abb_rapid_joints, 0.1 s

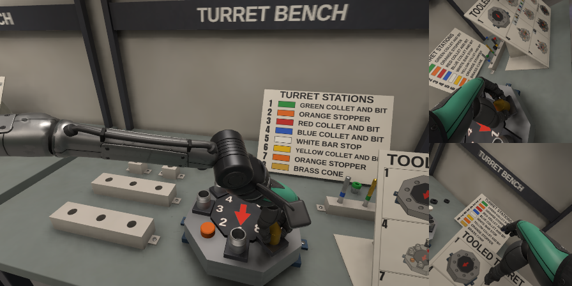R joints 108 107 -64 127 -96 59 -155, 459 -405 305, 42 0 -91, 91 -1 42, 96, tips 15 -12 123, 21 106 124, 4 106 125, -13 107 122, -28 104 102. L joints 122 17 -108 101 89 -42 30, 472 -128 100, 1 0 -100, -51 86 -1, 20, tips 15 -28 124, 24 -62 125, 6 -63 126, -10 -43 56, -22 -42 51. Torso joints 185. Base. Head -1 15. Camera 186 -2 440, 89 -2 -45, -2 -100 0
T_ROB_R: MoveAbsJ [107.8,107.2,-63.8,126.6,-95.6,59.2,-155.1], vmax, fine, tool0;
T_ROB_R: g_MoveTo 96.0;
T_ROB_R: Set_thumb [15.0,-12.0,123.1];
T_ROB_R: Set_index [21.1,105.7,124.2];
T_ROB_R: Set_middle [4.0,106.3,125.3];
T_ROB_R: Set_ring [-12.5,106.7,121.6];
T_ROB_R: Set_little [-28.1,104.4,102.2];
T_ROB_L: MoveAbsJ [121.7,16.9,-107.6,101.0,88.8,-41.5,29.7], vmax, fine, tool0;
T_ROB_L: g_MoveTo 19.7;
T_ROB_L: Set_thumb [15.4,-28.1,124.3];
T_ROB_L: Set_index [23.7,-62.4,125.0];
T_ROB_L: Set_middle [6.1,-63.2,125.8];
T_ROB_L: Set_ring [-10.4,-43.0,55.6];
T_ROB_L: Set_little [-21.9,-42.3,51.0];
Set_torso [184.7];
Set_base [0.0,0.0,0.0];
Set_head [-1.3,15.0];

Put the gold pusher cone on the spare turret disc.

T_ROB_R: MoveAbsJ [107.8,107.3,-63.9,126.7,-95.6,59.1,-155.0], vmax, fine, tool0;
T_ROB_L: MoveAbsJ [121.9,16.6,-108.6,101.0,88.6,-40.5,30.1], vmax, fine, tool0;
T_ROB_L: g_MoveTo 5.2;
T_ROB_L: Set_thumb [17.5,-51.8,115.5];
T_ROB_L: Set_index [21.8,-51.8,121.2];
T_ROB_L: Set_middle [5.7,-49.5,120.0];
T_ROB_L: Set_ring [-10.6,-43.4,55.4];
T_ROB_L: Set_little [-21.5,-42.3,51.0];
